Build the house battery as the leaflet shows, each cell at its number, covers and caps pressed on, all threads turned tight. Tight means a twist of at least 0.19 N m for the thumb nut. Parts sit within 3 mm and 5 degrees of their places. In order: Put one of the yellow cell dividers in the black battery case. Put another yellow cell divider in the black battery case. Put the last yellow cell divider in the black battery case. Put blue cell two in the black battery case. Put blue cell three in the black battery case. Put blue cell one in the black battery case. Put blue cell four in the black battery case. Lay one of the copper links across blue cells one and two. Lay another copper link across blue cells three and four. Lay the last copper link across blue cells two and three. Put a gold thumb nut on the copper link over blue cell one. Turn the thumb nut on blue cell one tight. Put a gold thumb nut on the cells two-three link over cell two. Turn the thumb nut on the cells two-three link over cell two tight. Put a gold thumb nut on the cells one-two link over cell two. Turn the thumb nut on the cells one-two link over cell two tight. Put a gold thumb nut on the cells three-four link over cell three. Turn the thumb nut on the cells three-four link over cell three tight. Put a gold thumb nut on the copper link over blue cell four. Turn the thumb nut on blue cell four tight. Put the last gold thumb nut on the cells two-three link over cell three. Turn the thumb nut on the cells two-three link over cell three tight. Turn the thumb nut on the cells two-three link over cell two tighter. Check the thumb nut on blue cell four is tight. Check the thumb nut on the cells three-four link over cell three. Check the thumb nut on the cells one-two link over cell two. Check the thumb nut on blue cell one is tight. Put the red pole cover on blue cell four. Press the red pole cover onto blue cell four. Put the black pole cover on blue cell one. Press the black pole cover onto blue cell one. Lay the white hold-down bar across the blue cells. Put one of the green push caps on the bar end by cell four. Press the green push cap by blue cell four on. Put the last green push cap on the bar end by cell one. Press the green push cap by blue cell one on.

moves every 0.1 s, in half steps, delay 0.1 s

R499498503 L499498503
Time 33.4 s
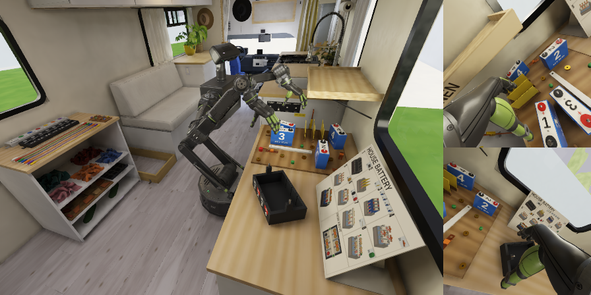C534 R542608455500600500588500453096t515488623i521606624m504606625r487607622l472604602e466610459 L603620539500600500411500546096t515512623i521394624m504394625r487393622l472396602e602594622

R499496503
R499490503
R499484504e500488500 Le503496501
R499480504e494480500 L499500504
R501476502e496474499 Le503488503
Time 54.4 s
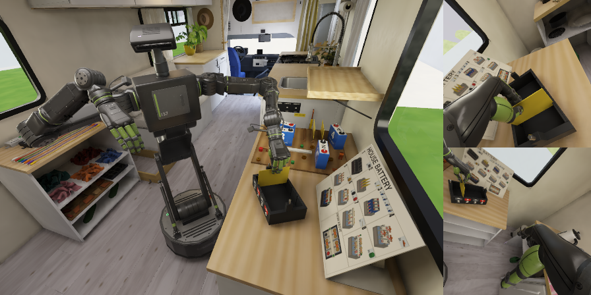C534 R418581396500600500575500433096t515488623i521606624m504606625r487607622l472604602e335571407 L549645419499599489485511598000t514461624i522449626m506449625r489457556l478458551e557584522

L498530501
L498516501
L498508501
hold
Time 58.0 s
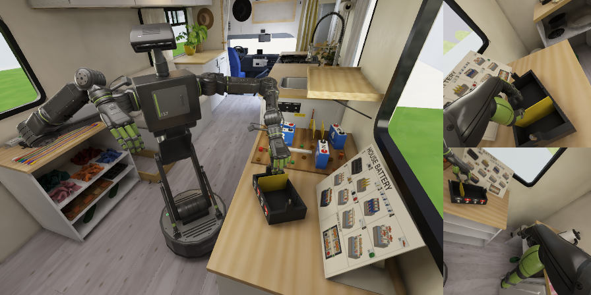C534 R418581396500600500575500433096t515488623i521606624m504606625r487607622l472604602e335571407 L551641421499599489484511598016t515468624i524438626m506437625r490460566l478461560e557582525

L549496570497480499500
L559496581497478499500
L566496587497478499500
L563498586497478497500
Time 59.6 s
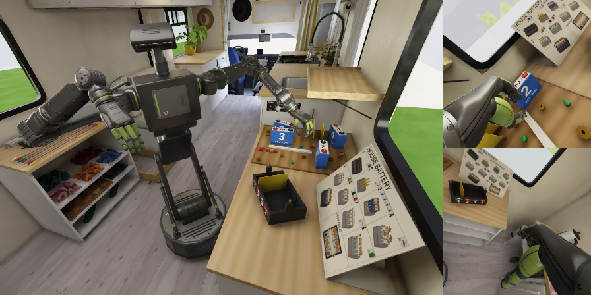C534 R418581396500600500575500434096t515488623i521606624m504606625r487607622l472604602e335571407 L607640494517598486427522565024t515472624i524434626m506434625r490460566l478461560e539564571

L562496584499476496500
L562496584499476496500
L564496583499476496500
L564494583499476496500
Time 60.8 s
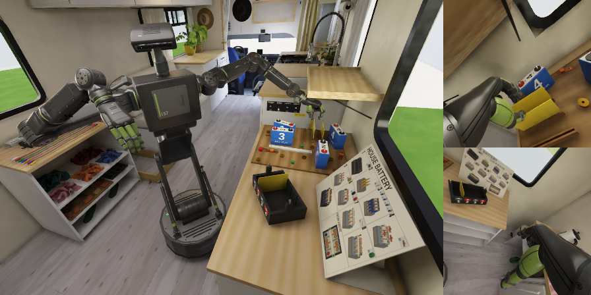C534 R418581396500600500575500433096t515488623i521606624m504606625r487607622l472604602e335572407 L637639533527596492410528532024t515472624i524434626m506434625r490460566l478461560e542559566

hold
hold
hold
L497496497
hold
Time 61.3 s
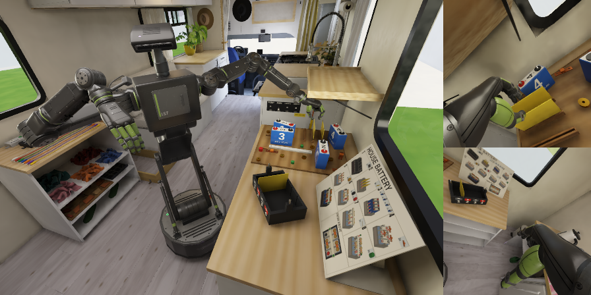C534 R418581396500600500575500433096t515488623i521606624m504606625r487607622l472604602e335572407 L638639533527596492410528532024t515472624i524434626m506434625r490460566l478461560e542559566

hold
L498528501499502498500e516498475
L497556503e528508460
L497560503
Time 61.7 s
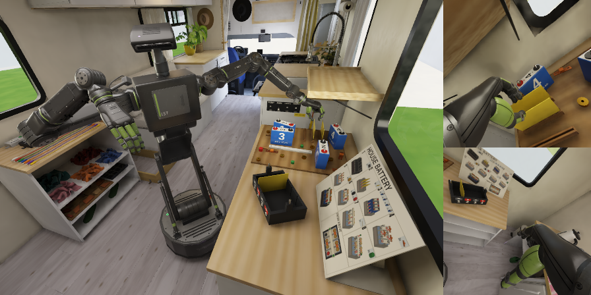C534 R418581396500600500575500433096t515488623i521606624m504606625r487607622l472604602e335572407 L637645533527596492410529533024t515472624i524434626m506433625r490460566l478461560e545559561

L501542502
L498524501
L496510501
L496502501
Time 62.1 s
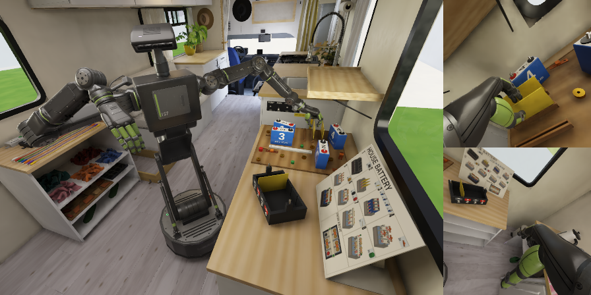C534 R418581396500600500575500434096t515488623i521606624m504606625r487607622l472604602e335572407 L637652533528596492410529533024t515472624i524434626m506433625r490460566l478461560e547563559

hold
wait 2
Lt500496500i500506499m500505500
hold
Lt500496500i500505500m500505500
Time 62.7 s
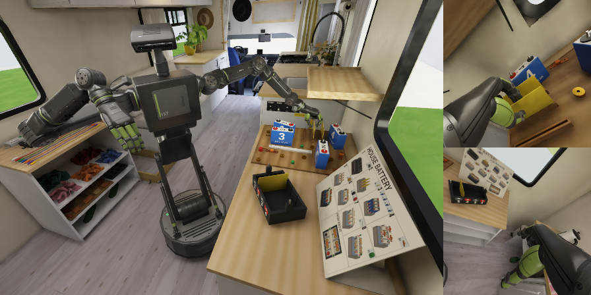C534 R418581396500600500575500433096t515488623i521606624m504606625r487607622l472604602e335572407 L637652534528596492410529533020t515471624i524437625m506436625r490460566l478461560e547564559

Lt500497500i500504500m500505500
Lt500497500i500504500m500505500
Lt500497500i500505500m500505500
Lt500496500i500504500m500505500
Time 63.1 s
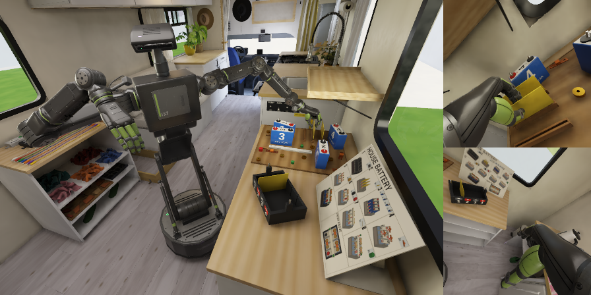C534 R418581396500600500575500434096t515488623i521606624m504606625r487607622l472604602e335572407 L637652534528596492410529533010t515467624i524442625m506442625r490460566l478461560e547564559

Lt500496500i500504500m500505500
Lt500496500i500505500m500505500
Lt500496500
Lt500498500i500503500m500501500
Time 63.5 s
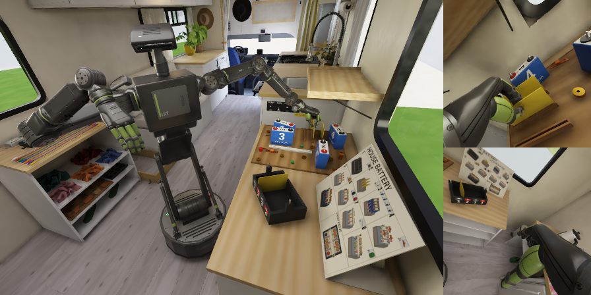C534 R418581396500600500575500433096t515488623i521606624m504606625r487607622l472604602e335572407 L637652534528596492410529533000t515463624i524447626m506448626r490460566l478461560e547564559

Lt500493498i499503499m500504498r500500499l501500499
Lt501485494i498506497m499507496r500500497l501500497
Lt502479491i497509495m499510494
Lt502481492r500500497l501500497
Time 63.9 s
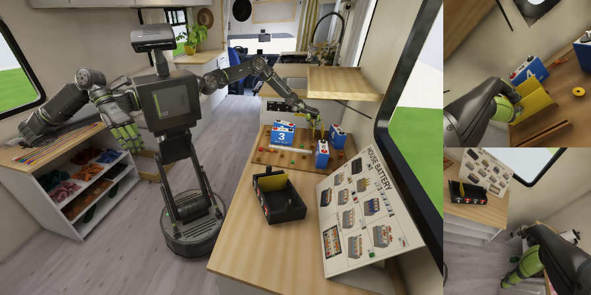C534 R418581396500600500575500433096t515488623i521606624m504606625r487607622l472604602e335572407 L637652534528596492410529533000t515461624i523448625m506448625r490460564l479461558e547564559

Lt502481492i498510496m499511494r500500497l501499497
hold
Lr500500497l500500498
Lr500500497l500500498
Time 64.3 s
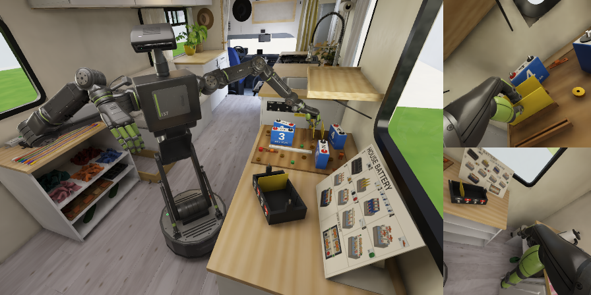C534 R418581396500600500575500434096t515488623i521606624m504606625r487607622l472604602e335572407 L637652534528596492410529533000t516460624i524449625m508449625r490460561l479460554e547564559

L498482501
L496456506t502481492r500499497l500499498
L493446528
L486464560
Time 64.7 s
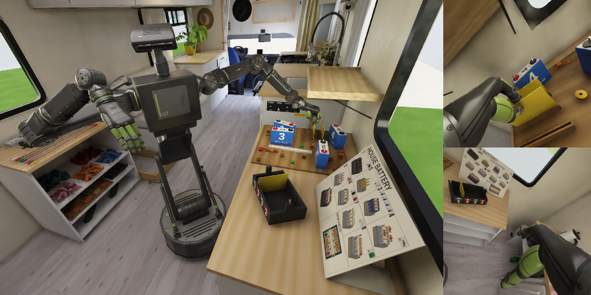C534 R418581396500600500575500433096t515488623i521606624m504606625r487607622l472604602e335572407 L637646536528596492410529533000t516460624i524449625m508449625r490460557l479460552e545559561

L479476582
L478468587500500500500r500499499l500499499
L482450573
L480428533500502500500
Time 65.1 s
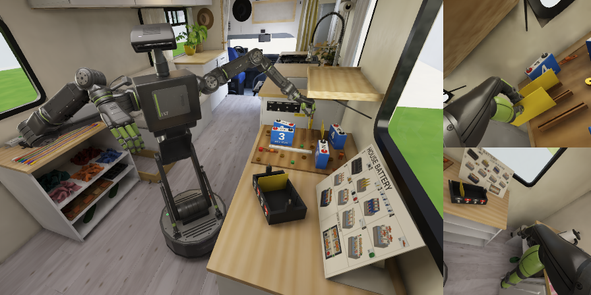C534 R418581396500600500575500433096t515488623i521606624m504606625r487607622l472604602e335572407 L634640552528596492410529533000t516460624i524449625m508449625r490459557l478459551e543553562

L473420484500506500500r499498499l500499500
L457438445501512502500
L442468423501516504500
L437484414501520504500
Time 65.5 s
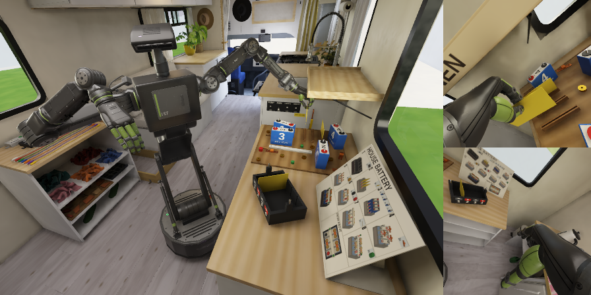C534 R418581396500600500575500433096t515488623i521606624m504606625r487607622l472604602e335572407 L625626544526596491413528540000t516460624i524449625m508449625r490457556l478458551e535537563

L437490414501520504500
L435492415501520504500
L435492415501520502500
L435490415501520502500
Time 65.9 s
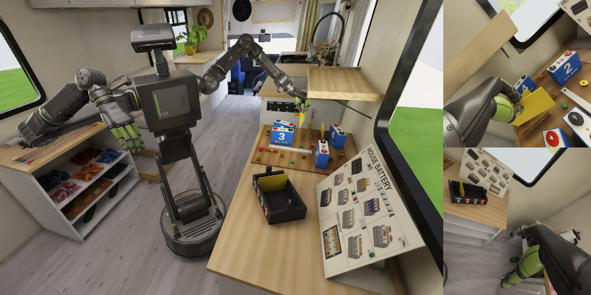C534 R418581396500600500575500434096t515488623i521606624m504606625r487607622l472604602e335572407 L613625528523597489418525552000t516460624i524449625m508449625r490457556l478458551e531535566

L433490416501520504500
L433490414501520504500e485550546
L434492413501518504500e495552534
L436492412501518504500t503481492i497509496m497511494e507536512
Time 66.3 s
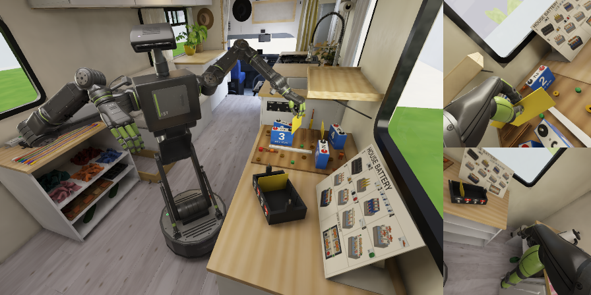C534 R418581396500600500575500434096t515488623i521606624m504606625r487607622l472604602e335571407 L598623507519597486427523564000t516460624i524449625m508449625r490457556l478458551e526545578

L437492414503520503500
L437490414503520501500
L435492415501520502500
L434490413501520504500
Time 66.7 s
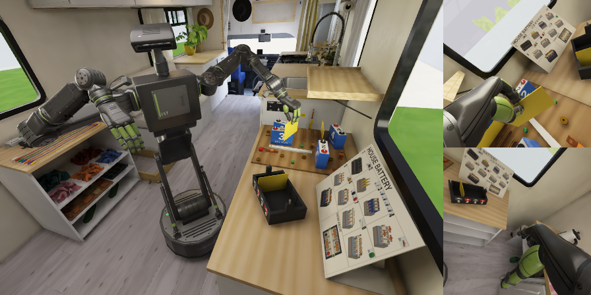C534 R418581396500600500575500433096t515488623i521606624m504606625r487607622l472604602e335572407 L584621488515598486437521575000t516460624i524449625m508449625r490457556l478458551e530550576

L437490414503518503500
L437490414503518501500
L435490415501520502500
L436490417501520502500
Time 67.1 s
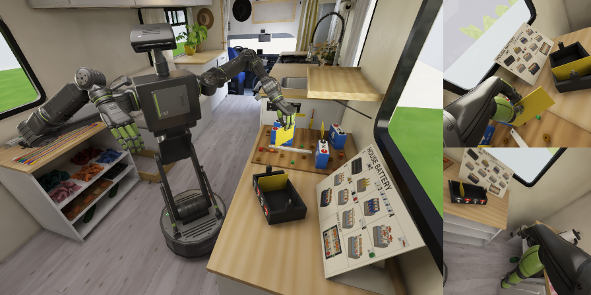C534 R418581396500600500575500433096t515488623i521606624m504606625r487607622l472604602e335572407 L571620469511598486448518583000t516460624i524449625m507449625r490457556l478458551e539556569

L438492416503518501500
L438492416503518501500
L438490416503518501500
L435490415503520501500
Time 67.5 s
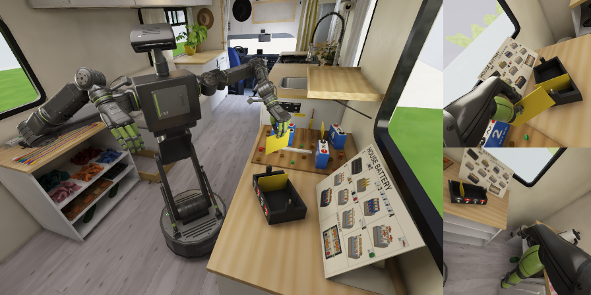C534 R418581396500600500575500434096t515488623i521606624m504606625r487607622l472604602e335572407 L559619452508599486458516589000t516460624i524449625m507449625r490457556l478458551e547565559

L435490415503520501500
L436490417503518501500e528560396
L436490417503518501500
L436488417503520501500
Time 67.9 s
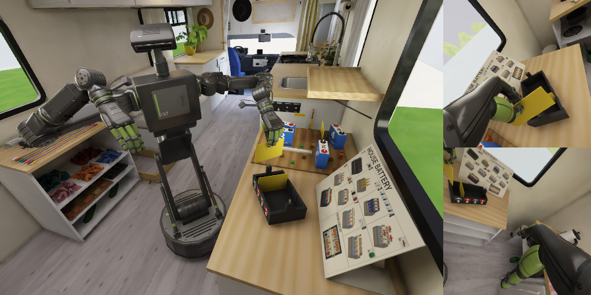C534 R418581396500600500575500434096t515488623i521606624m504606625r487607622l472604602e335572407 L543617431505599488473513595000t516460624i524449625m507449625r490457556l478458551e556582533

L440490422503518501500
L448490432502514499500
L461494450502512499500
L479496478
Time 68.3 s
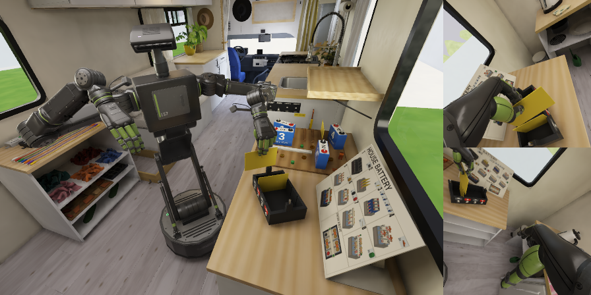C534 R418581396500600500575500434096t515488623i521606624m504606625r487607622l472604602e335572407 L532616416503599490484510598000t516460624i524449625m507449625r490457556l478458551e556588513

hold
hold
hold
hold
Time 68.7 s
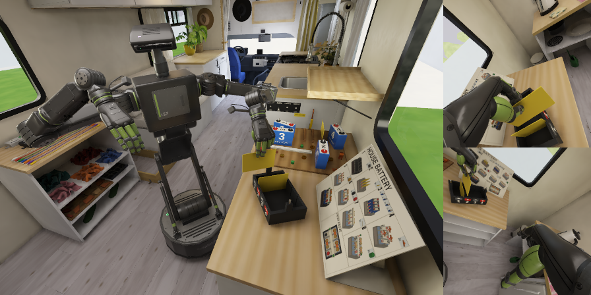C534 R418581396500600500575500434096t515488623i521606624m504606625r487607622l472604602e335572407 L532616415503599490485510598000t516460624i524449625m507449625r490457556l478458551e556589512

L500498500
L501500502
hold
L501498504
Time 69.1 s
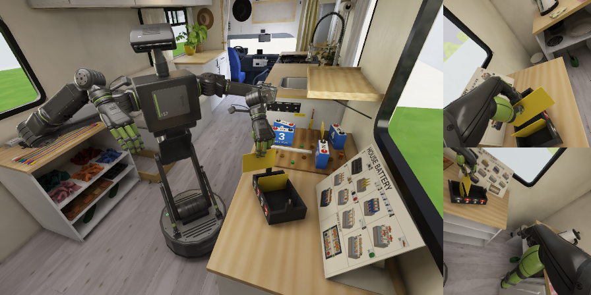C534 R418581396500600500575500433096t515488623i521606624m504606625r487607622l472604602e335572407 L532616415503599490484510598000t516460624i524449625m507449625r490457556l478458551e556589513

hold
hold
hold
B505504500
B515514500
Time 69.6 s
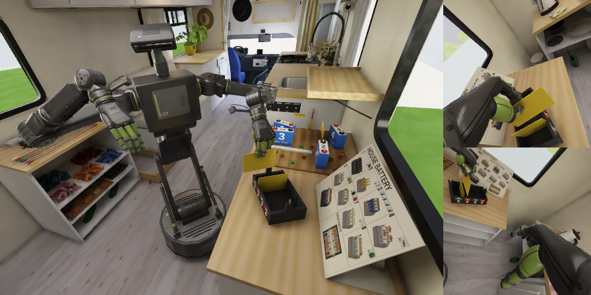C534 R418581396500600500575500434096t515488623i521606624m504606625r487607622l472604602e336572407 L532616415503599490484510598000t516460624i524449625m507449625r490457556l478458551e557589512

B526524499
B532530499
B532530499
B525523500
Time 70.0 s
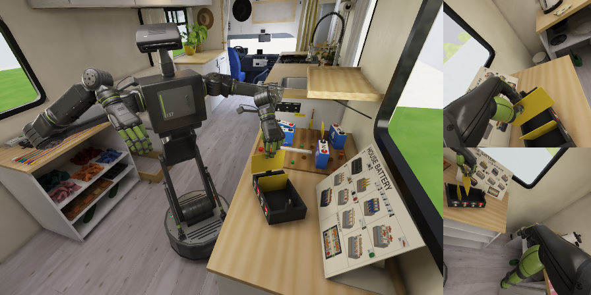C534 R432581390500600500575500433096t515488623i521606624m504606625r487607622l472604602e352572400 L546616409503599490484510598000t516460624i524449625m507449625r490457556l478458551e573589506

B513512500
hold
hold
hold
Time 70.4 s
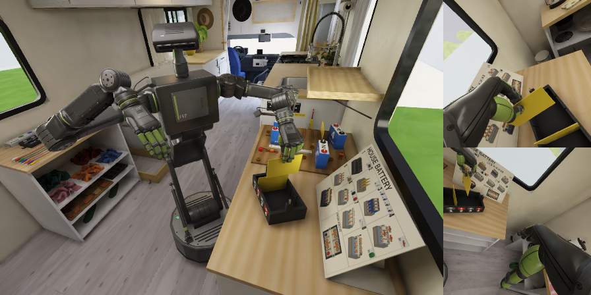C534 R439581388500600500574500433096t515488623i521606624m504606625r487607622l472604602e354571400 L553616407503599490485510598000t516460624i524449625m507449625r490457556l478458551e577589504

hold
Lt503480492i498508497
hold
hold
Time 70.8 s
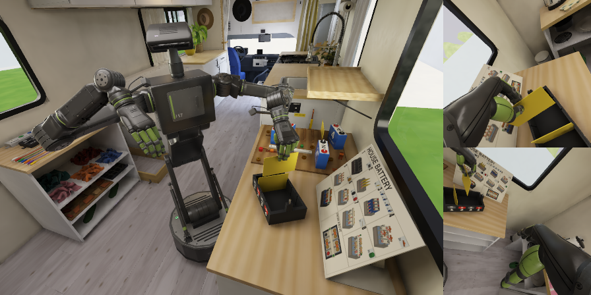C534 R438581388500600500575500433096t515488623i521606624m504606625r487607622l472604602e355572399 L552616407503599490485510598000t516460624i524448625m507449625r490457556l478458551e577589504

hold
hold
L496512501
L497532499
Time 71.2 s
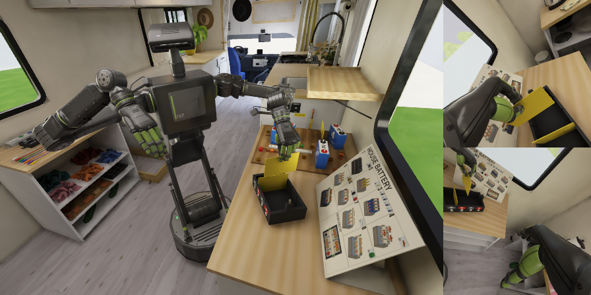C534 R438581388500600500575500433096t515488623i521606624m504606625r487607622l472604602e355572399 L552616407503599490485511598000t516460624i524448625m507449625r490457556l478458551e577589505

L497548499
L496554501
L494550502
L494538502
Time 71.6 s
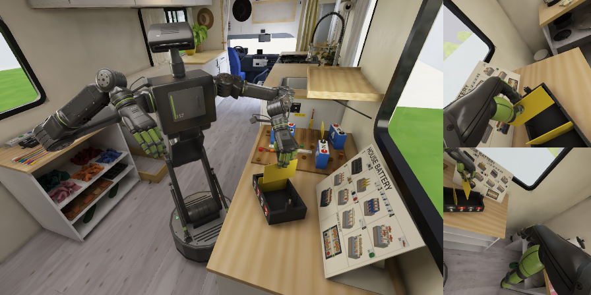C534 R438581388500600500575500433096t515488623i521606624m504606625r487607622l472604602e355572399 L552627406503599490485510598000t516460624i524448625m507449625r490457556l478458551e576593506

L497518503
L499504503
hold
hold
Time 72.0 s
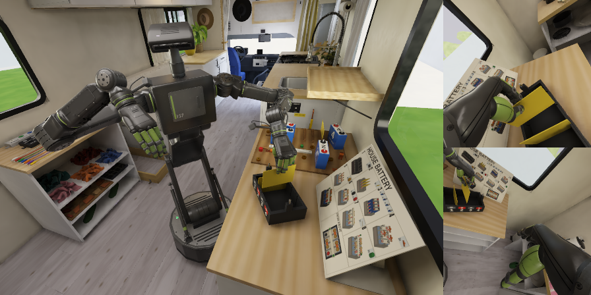C534 R438581388500600500575500433096t515488623i521606624m504606625r487607622l472604602e355572399 L551631407503599490485510598000t516460624i524448625m507449625r490457556l478458551e575594506

hold
hold
L499496503
hold
L499496503
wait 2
L500510500494506500500
L500522500488512502500
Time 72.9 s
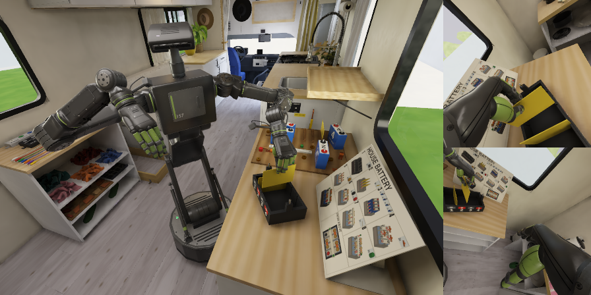C534 R438581388500600500575500433096t515488623i521606624m504606625r487607622l472604602e355572399 L551631407503599490485510598000t516460624i524448625m507449625r490457556l478458551e575594506

L501516504492510503500
hold
L498498501
hold
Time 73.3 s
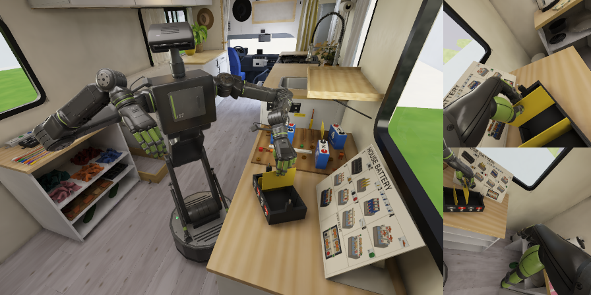C534 R438581388500600500575500433096t515488623i521606624m504606625r487607622l472604602e355572399 L551634407501599485491515598000t516460624i524448625m507449625r490457556l478458551e575595510

hold
L496502506499500498500
L494506506
L495508504
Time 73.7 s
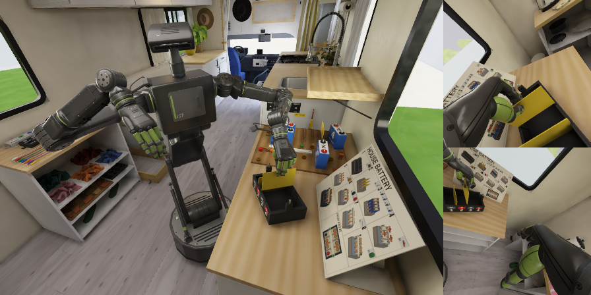C534 R438581388500600500575500433096t515488623i521606624m504606625r487607622l472604602e355572399 L551635406502599485491515598000t516460624i524448625m507449625r490457556l478458551e575595510

L500508500
hold
hold
hold
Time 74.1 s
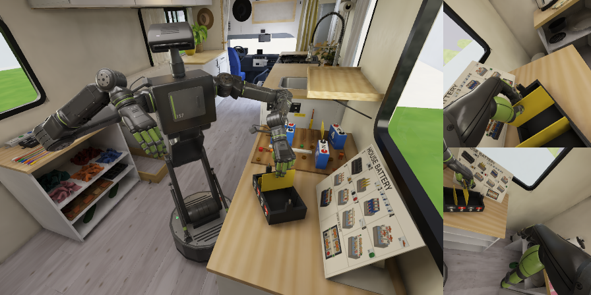C534 R438581388500600500575500433096t515488623i521606624m504606625r487607622l472604602e355572399 L551637407502599485491515598000t516460624i524448625m507449625r490457556l478458551e575596510

L501500502
L503502501
L502504499
L500504500
L500506500
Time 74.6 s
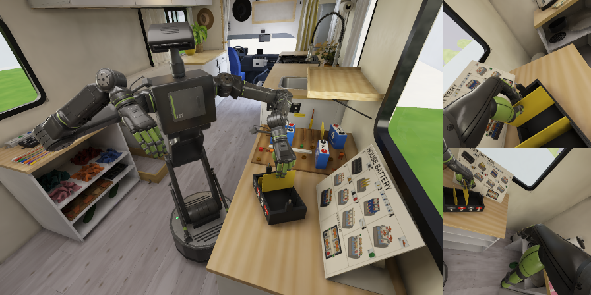C534 R438581388500600500575500433096t515488623i521606624m504606625r487607622l472604602e355572399 L551637406502599485491515598000t516460624i524448625m507449625r490457556l478458551e575596510

L500506500
hold
hold
L499498503
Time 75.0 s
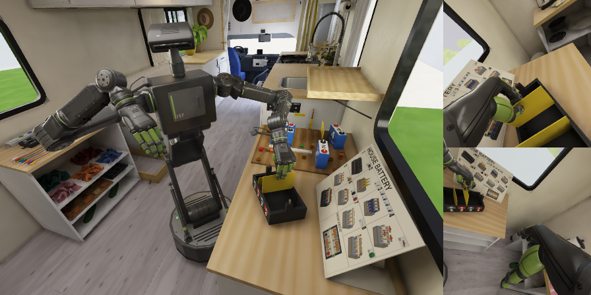C534 R438581388500600500575500433096t515488623i521606624m504606625r487607622l472604602e355572399 L551639406502599485491515598000t516460624i524448625m507449625r490457556l478458551e575597510

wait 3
L499524503
L499548503
L499554503
L501544502
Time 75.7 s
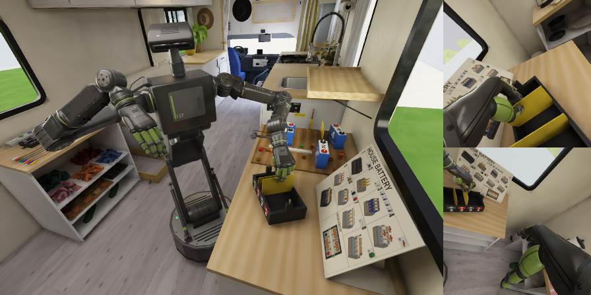C534 R438581388500600500575500433096t515488623i521606624m504606625r487607622l472604602e355572399 L551646406502599485491515598000t516460624i524448625m507449625r490457556l478458551e574600510

L501530502
L499516503
L498506501
L498504501
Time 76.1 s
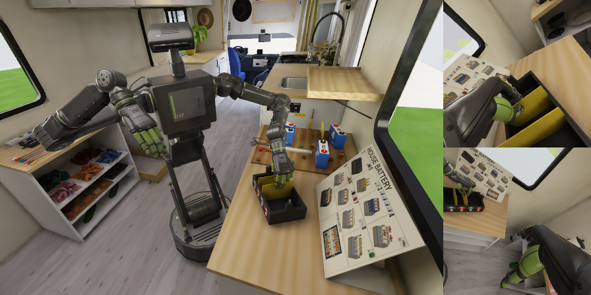C534 R438581388500600500575500433096t515488623i521606624m504606625r487607622l472604602e355572399 L551652406502599485491515598000t516460624i524448625m507449625r490457556l478458551e573602511

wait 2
Lt501485494i498507497m498508496
Lt500495498i499502499m499503499
Lt500501500i500499500m500499500
Lt500503500i500497500m501497500
Lt500505500i500495500m501495500
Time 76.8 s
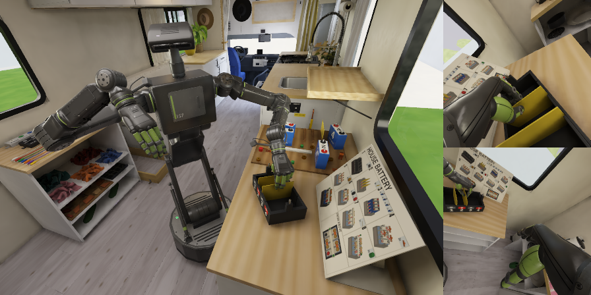C534 R438581388500600500575500433096t515488623i521606624m504606625r487607622l472604602e355572399 L551653406502599485491515598000t516462624i524447625m507448625r490457556l478458551e573602510

Lt500508500i500491500m500490500r500502504l501502503
Lt499506500i500493500m499492500r500501504l500501503
Lt499501500r500502507l500501504
Li499499500m499499500l500501502
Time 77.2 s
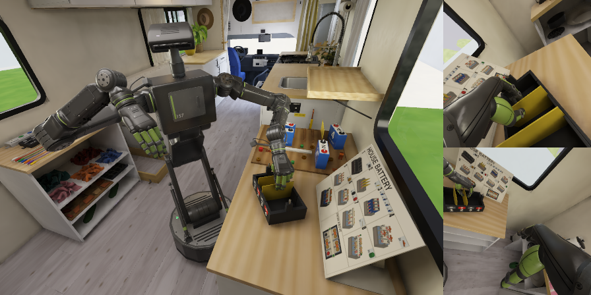C534 R438581388500600500575500433096t515488623i521606624m504606625r487607622l472604602e355572399 L551653406502599485491515598015t516469624i524439625m507439625r490459559l478459554e573602510

Lr500500504l501502504
Lr500500502
Lr500500502l501501503
hold
